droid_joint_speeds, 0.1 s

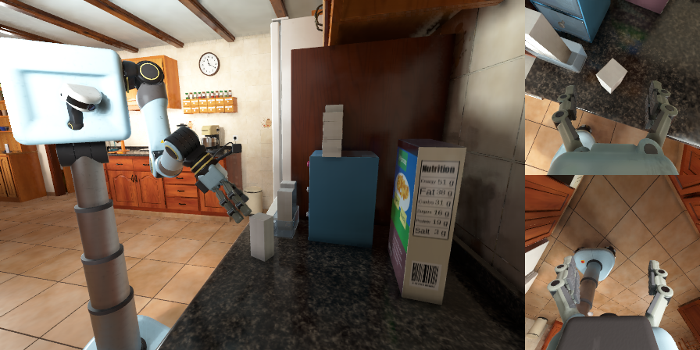R joints 30 0 86 0 -115 0, 516 -241 1029, 0 0 -100, 0 -100 0, 104. L joints 20 0 93 -34 -89 -126, 543 374 1040, 32 57 -76, 87 -49 1, 104. Torso joints 632. Camera 1076 108 1257, -84 50 -21, 52 86 -3

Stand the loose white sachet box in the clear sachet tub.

[0.00, 0.00, 0.00, 0.00, 0.00, 0.00, 0.00, 0.34, -0.10, -0.52, -0.28, -0.24, 0.59, 0.00, 0.000]
